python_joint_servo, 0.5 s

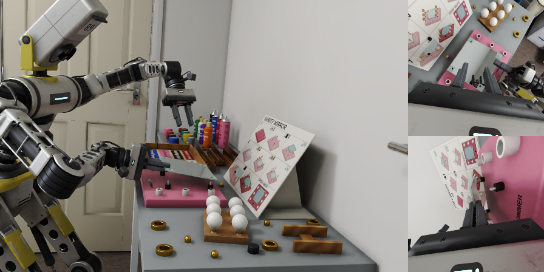R joints 60 21 -96 120 -23 -79 -2, 451 50 91, 92 37 -16, -15 -6 -99, 3. L joints 123 57 -109 111 -74 58 6, 477 162 224, 40 -42 -82, -73 -69 0, 36. Torso joints 309. Base. Camera 762 -1142 430, -16 97 -18, 98 18 8
right.servo_j([1.046, 0.375, -1.679, 2.097, -0.405, -1.373, -0.033])
right.gripper.move(0.003)
left.servo_j([2.151, 1.001, -1.901, 1.945, -1.289, 1.005, 0.102])
left.gripper.move(0.036)
torso.move(0.309)
base.move(0.000, 0.000, 0.000)

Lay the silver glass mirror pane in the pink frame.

right.servo_j([1.032, 0.376, -1.689, 2.090, -0.434, -1.368, -0.019])
right.gripper.move(0.000)
